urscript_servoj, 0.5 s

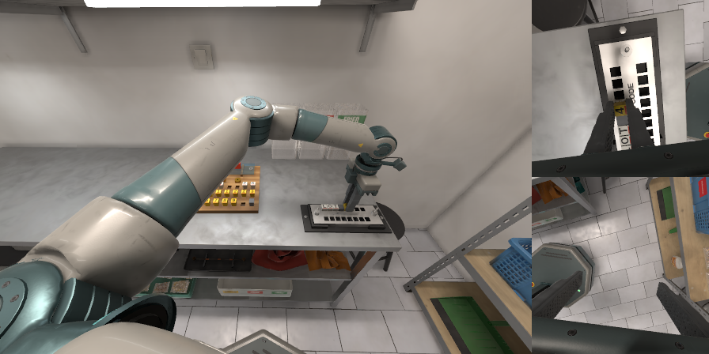R joints 31 106 -12 128 -67 97 -147, 338 -499 237, 0 0 -100, 0 -100 0, 128. L joints 96 4 -102 78 -82 79 5, 634 -70 50, 0 0 -100, -92 -39 0, 20. Torso joints 617. Base. Head 24 41. Camera 132 31 550, 69 31 -66, 41 -91 0
servoj([0.5414, 1.8562, -0.2100, 2.2265, -1.1636, 1.6866, -2.5681]) # right
rq_move(0) # right
servoj([1.6713, 0.0742, -1.7888, 1.3594, -1.4293, 1.3804, 0.0939]) # left
rq_move(216) # left
set_torso([0.617])
set_base([0.000, 0.000, 0.0000])
set_head([0.4197, 0.7132])

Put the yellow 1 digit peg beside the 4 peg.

servoj([1.6722, 0.0746, -1.7905, 1.3602, -1.4272, 1.3802, 0.0937]) # left
rq_move(190) # left
set_base([0.000, 0.000, 0.0002])
set_head([0.4173, 0.7135])
